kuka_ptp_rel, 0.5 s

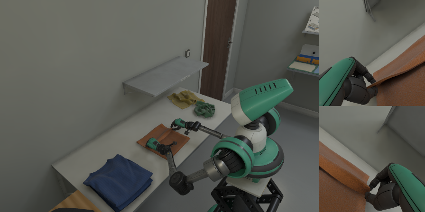R joints 23 9 -12 82 0 -23 12, 676 -171 30, 60 6 -79, 79 9 61, 0, tips 16 37 124, 17 56 125, 6 45 68, -10 41 60, -21 40 55. L joints 49 32 -65 81 -25 -37 86, 675 110 34, 61 -7 -79, -79 8 -61, 0, tips 13 -38 124, 16 -55 125, 6 -45 69, -10 -41 60, -22 -40 55. Torso joints 260. Base. Camera -211 1018 1170, 55 -64 -53, -76 -64 -2

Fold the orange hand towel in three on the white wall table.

R: PTP_REL {A1 -0.45, A2 0.21, A3 0.05, A4 1.15, A5 0.11, A6 -0.68, A7 0.01}
R: GRIP(12.4)
R: SET_thumb({thumb_x -0.3, thumb_y -3.6, thumb_z 0.3})
R: SET_index({index_x -0.4, index_y 3.9, index_z -0.1})
R: SET_middle({middle_x 0.0, middle_y -1.3, middle_z 2.1})
R: SET_ring({ring_x 0.0, ring_y -0.3, ring_z 2.0})
R: SET_little({little_x -0.1, little_y 0.1, little_z 1.3})
L: PTP_REL {A1 -0.03, A2 0.63, A3 0.03, A4 1.16, A5 0.61, A6 -0.50, A7 -0.48}
L: GRIP(11.2)
L: SET_thumb({thumb_x 0.1, thumb_y 3.1, thumb_z 0.1})
L: SET_index({index_x -0.9, index_y -3.6, index_z -0.1})
L: SET_middle({middle_x 0.0, middle_y 1.2, middle_z 1.7})
L: SET_ring({ring_x 0.3, ring_y 0.6, ring_z 3.2})
L: SET_little({little_x 0.2, little_y 0.8, little_z 1.6})
